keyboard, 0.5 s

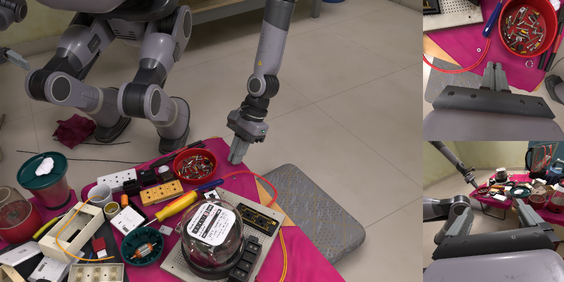R -560 443 783, 84 22 -50, -51 -3 -86, 94. L 31 647 641, -34 90 -28, -63 0 77, 6. Camera 948, -3 67 74, 100 5 0

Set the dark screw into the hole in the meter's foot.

L> r9 x1
